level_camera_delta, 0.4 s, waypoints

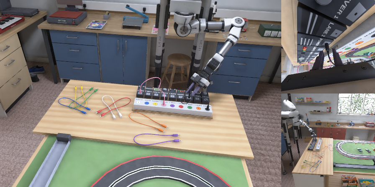R 337 812 1146, -59 72 -37, 53 0 -85, 28. Base. Camera 890, 1 58 81, 100 -2 0

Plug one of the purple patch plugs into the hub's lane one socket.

R481400469519530458500 B500500500
